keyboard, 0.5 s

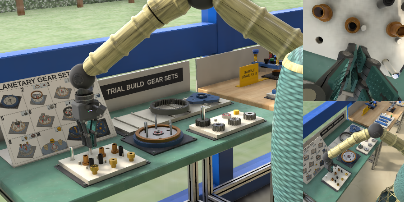R -248 550 1424, 0 100 0, -76 0 -65, 4. Camera 615, -2 28 96, 100 6 0

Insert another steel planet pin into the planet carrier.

> d37 r44 w14 q3 x4
